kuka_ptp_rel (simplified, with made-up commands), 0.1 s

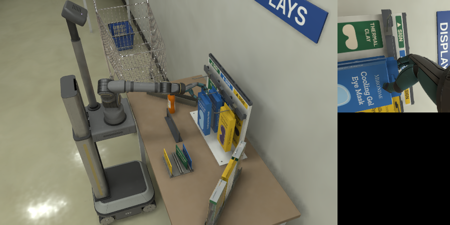R joints 108 36 90 99 14 8 -87, 541 -283 337, 63 -44 -64, 78 37 51, 42, tips 13 12 104, 20 67 106, 5 66 105. Torso joints 576. Base. Camera 23 -1406 1344, 20 71 -68, 95 -30 -3

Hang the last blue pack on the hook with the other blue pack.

PTP_REL {A1 -0.62, A2 4.43, A3 1.19, A4 -0.16, A5 -1.52, A6 0.10, A7 -2.17}
GRIP(41.9)
